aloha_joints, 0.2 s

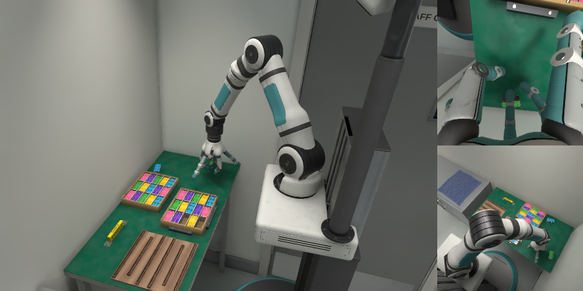R joints 40 31 118 1 32 8, 405 -288 66, -1 2 -100, 65 -76 -2, 39, tips 0 -28 147, 110 -36 132, 16 22 147, -16 22 146, -112 -36 129. Torso joints 684. Base. Camera 144 918 917, 17 -84 -51, -97 -22 4
[0.701, 0.544, 2.067, 0.014, 0.554, 0.146, 0.25, 0.000, -0.028, 0.147, 0.110, -0.036, 0.132, 0.016, 0.022, 0.147, -0.016, 0.022, 0.146, -0.112, -0.036, 0.129, 0.684, 0.000, 0.000, 0.000]

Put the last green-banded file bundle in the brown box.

[0.773, 0.602, 1.954, 0.008, 0.589, 0.246, 0.25, 0.000, -0.028, 0.147, 0.114, -0.037, 0.128, 0.017, 0.023, 0.147, -0.016, 0.022, 0.146, -0.113, -0.036, 0.129, 0.684, 0.000, 0.000, 0.000]
